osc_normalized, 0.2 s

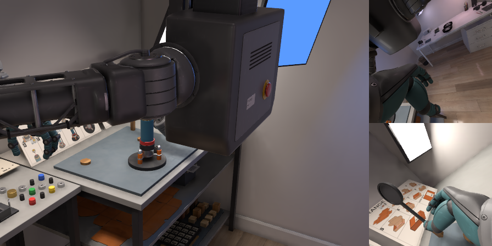R 629 -605 102, 98 0 -18, 1 -100 0, 24, tips 15 27 124, 23 66 125, 6 67 125, -10 40 66. L 368 236 321, -1 1 -100, 91 41 0, 58, tips 15 -10 124, 24 -83 125, 6 -84 125, -10 -40 66. Base. Camera -336 830 738, 42 -83 -37, -88 -47 3

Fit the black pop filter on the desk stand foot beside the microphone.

[0.003, -0.001, 0.000, 0.000, 0.000, 0.000, 0.50, -0.006, -0.019, 0.006, 0.000, 0.012, 0.006, 0.000, -0.002, 0.006, 0.000, 0.000, 0.000, 0.000, 0.000, 0.000, 0.000, 0.000, 0.000, -0.21, 0.000, 0.000, 0.000, 0.000, 0.000, 0.000, 0.000, 0.000, 0.000, 0.000, 0.000, 0.000, 0.000, 0.000, 0.000]
